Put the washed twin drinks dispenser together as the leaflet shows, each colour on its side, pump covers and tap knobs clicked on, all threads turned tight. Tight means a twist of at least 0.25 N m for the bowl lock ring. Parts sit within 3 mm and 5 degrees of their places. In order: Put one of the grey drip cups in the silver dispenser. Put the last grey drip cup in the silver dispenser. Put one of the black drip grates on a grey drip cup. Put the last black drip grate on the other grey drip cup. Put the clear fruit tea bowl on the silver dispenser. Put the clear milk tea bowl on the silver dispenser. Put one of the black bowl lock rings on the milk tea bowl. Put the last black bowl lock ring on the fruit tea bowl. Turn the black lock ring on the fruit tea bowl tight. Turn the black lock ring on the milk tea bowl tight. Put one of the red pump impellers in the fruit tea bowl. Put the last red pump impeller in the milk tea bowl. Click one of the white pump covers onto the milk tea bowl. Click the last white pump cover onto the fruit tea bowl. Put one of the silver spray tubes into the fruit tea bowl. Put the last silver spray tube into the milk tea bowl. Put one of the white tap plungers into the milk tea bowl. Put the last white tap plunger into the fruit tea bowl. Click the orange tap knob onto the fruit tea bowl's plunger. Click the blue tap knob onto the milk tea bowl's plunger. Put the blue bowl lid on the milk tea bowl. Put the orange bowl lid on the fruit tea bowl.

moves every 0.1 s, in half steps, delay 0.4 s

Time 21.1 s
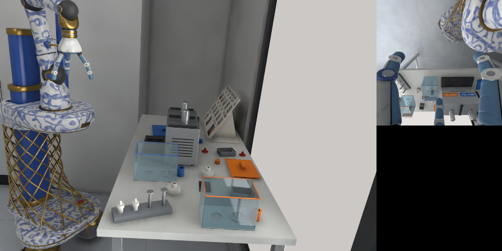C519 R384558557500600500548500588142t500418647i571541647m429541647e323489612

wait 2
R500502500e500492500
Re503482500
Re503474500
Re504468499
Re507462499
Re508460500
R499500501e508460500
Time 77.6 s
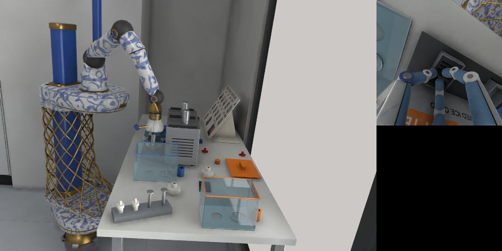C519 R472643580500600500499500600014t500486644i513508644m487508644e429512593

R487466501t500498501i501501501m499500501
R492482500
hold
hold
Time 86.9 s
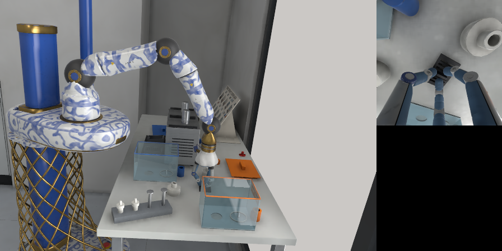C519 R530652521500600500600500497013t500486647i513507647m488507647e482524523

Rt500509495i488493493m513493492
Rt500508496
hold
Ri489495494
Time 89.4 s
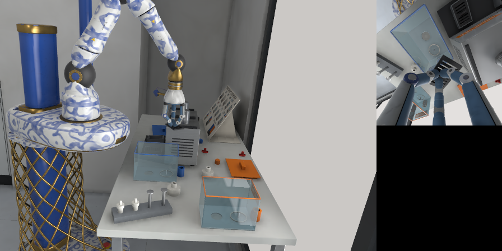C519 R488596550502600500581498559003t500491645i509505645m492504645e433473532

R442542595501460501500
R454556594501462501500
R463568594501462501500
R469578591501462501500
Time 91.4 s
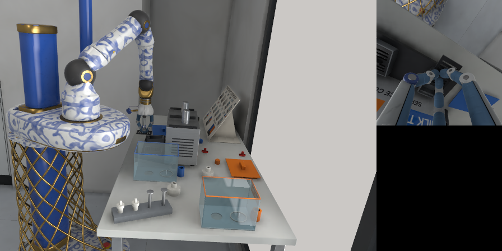C519 R454635618500600502495498600003t500492645i509505645m492504645e448501579

R555502502489498494500
R571502504486500494500
R559508504489500494500
R535514502493500496500
R514514500
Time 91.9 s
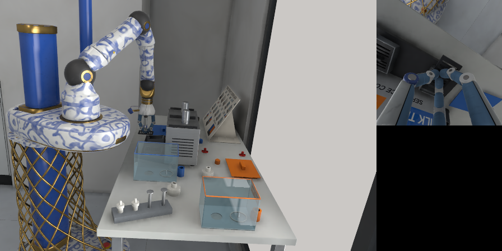C519 R459635618502600498494502600003t500491645i509505645m492504645e450503579

R504510501499500499500
R499508501496500496500
R497508503492500494500
R499506501493500496500
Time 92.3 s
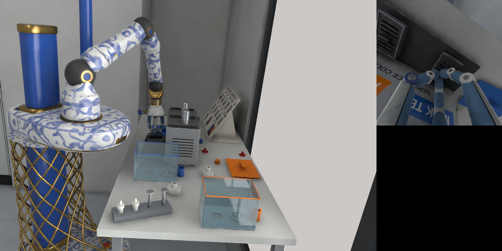C519 R469637619505599491495510599003t500492645i509505645m492504645e453508581

R500506500
R497504503
R494504506
R493504507501500501500
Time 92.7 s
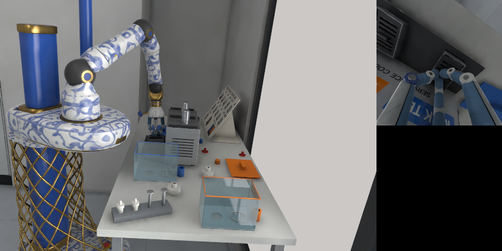C519 R469639619508599486495514599003t500491645i509505645m492504645e451510584

R493506504503500503500
R499506501506500506500
R501506499508500509500
R501506496511500512500
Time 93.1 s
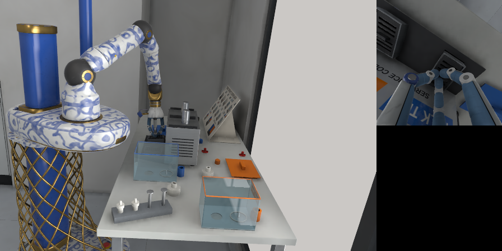C519 R469640620508599486496514599003t500491645i509504645m492504645e451511585

R501508496514500512500
R500506494514500506500
R500504494511500503500
R500502494
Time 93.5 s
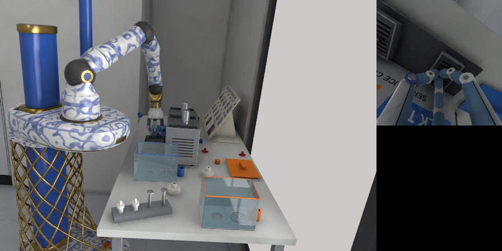C519 R469641620503600491495509599003t500491645i508504645m491504645e455512581

R501502496
hold
hold
Rt500504498i494497497m506498497
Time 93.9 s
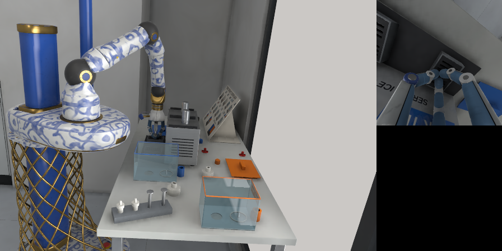C519 R469642620499600500495500600002t500491645i508505645m491504645e459511577

Rt500499500i499500500m501500500
Ri501500500m499500500
Rt500498500i501501500m499501500
Rt500498500i502501500m498501500
Rt500497500i502501500m497502500
Rt500492501i506504501m494504501
Rt500491501i508505501m493505501
Rt500490502i508505501m493505502
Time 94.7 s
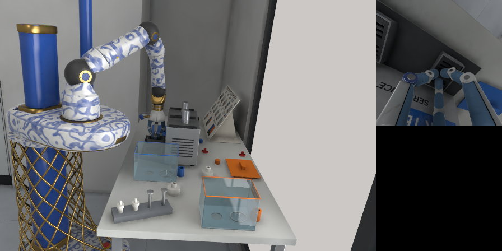C519 R469642619499600500495500600006t500490645i510506645m490505645e459511577

Rt500491502i507504501m493505502
R500498497t500492503
R500492500t500497502i499499501m496503502
R496478501t500503500
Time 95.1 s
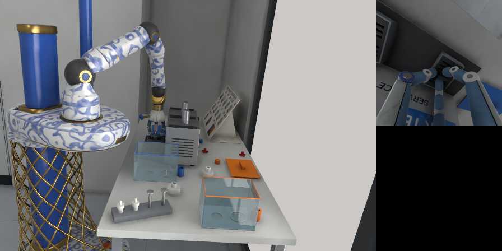C519 R469642619499600500495500600019t500484645i516510646m485509645e459511577

R489458500i497498500m502499500
R486454500t500503499m503497499
R489468500
R493484498m502498500
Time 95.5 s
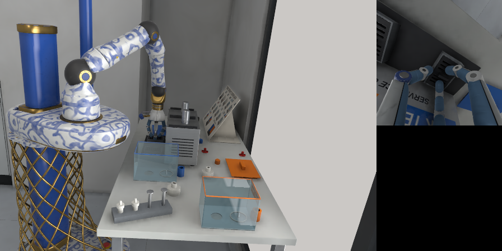C519 R469640619499600500495500600029t500478647i519511647m480512647e458510576

R497492500
Rm501500500
hold
hold
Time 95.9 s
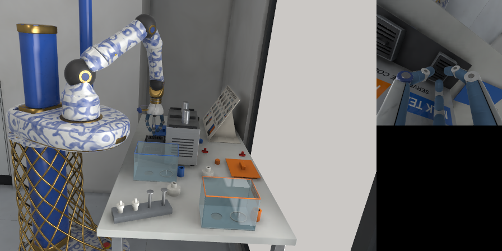C519 R466633619499600500495500600023t500481647i517510647m483510647e455504574

R487496496500506500500t500494500i505503500m495503500
R473490490500512500500t500489500i509505500m490506500
R466480477501524499500t500485500i514508500m486508500
R467470463500538500500t500483500i515509500m484509500
R471460450500552500500t500483500i516509500m484509500
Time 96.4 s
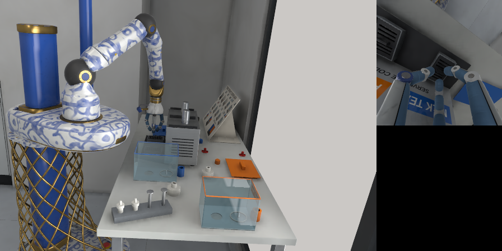C519 R465632619499600500496500600025t500479646i518510647m483510647e455503574

R476454443500560500500t500482500i516509500m484509500
R483452442499564501500t500482500i516509500m484509500
R493454440499566501500t500482500i516510500m484509500
R502456442499566501500t500483500i516510500m484510500
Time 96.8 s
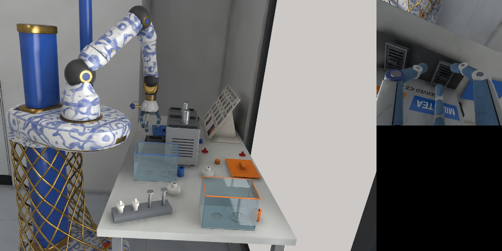C519 R458626611499600501523499597065t500459647i534520647m465520647e447494571

R508458445497566500500t500484500i516509500m484510500
R515456444497566500500t500484500i516509499m484509499
R519454442499566501500t500486499i512506499m488506499
R524454438500566500500
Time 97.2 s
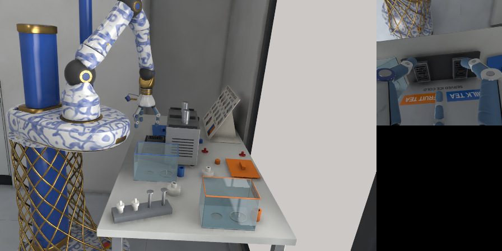C519 R456616599499600501567499575110t500436647i554532647m446531647e439483562

R527452435499566499500t500498500i502501500
R531454431497566500500
R535458427499564501500
R544468424500564500500
